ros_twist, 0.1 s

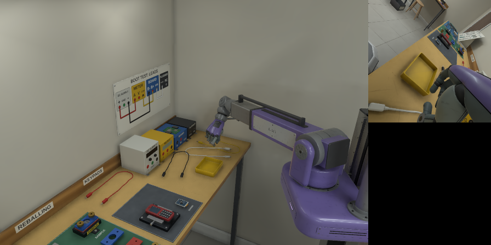R 405 -455 77, 11 -5 -99, 41 91 0, 7, tips 18 29 104, 18 66 105, 6 36 87, -9 31 78, -18 32 70. Base. Camera 442 953 845, 8 -91 -41, -100 -9 0

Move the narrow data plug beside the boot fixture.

twist: {linear: {x: -0.086, y: -0.041, z: -0.081}, angular: {x: -0.12, y: 0.17, z: 1.03}}
gripper: {position: 0.007}
thumb: {thumb_x: 0.000, thumb_y: 0.000, thumb_z: 0.000}
index: {index_x: 0.000, index_y: 0.000, index_z: 0.000}
middle: {middle_x: 0.000, middle_y: 0.000, middle_z: 0.000}
ring: {ring_x: 0.000, ring_y: 0.000, ring_z: 0.000}
little: {little_x: 0.000, little_y: 0.000, little_z: 0.000}
cmd_vel: {linear: {x: 0.000, y: 0.000}, angular: {z: 0.00}}
